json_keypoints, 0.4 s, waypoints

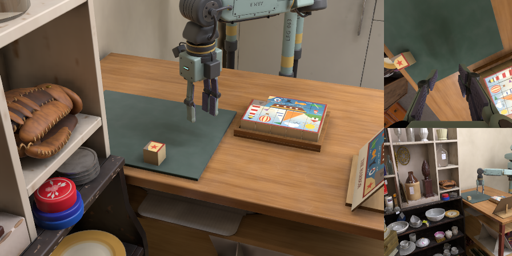R 791 55 98, -1 0 -100, -88 48 1, 46. Base. Camera 1742 383 657, -80 -30 -52, -34 94 -1
{"arm": {"points": [792.8, 55.8, 218.3, 820.2, 39.5, 98.0, 762.0, 71.1, 98.6]}, "base": [0.0, 0.0, 0.000]}

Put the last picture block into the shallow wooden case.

{"arm": {"points": [896.3, -14.8, 199.8, 929.5, -17.5, 79.8, 863.3, -12.8, 79.8]}, "base": [-0.1, 0.1, 0.000]}
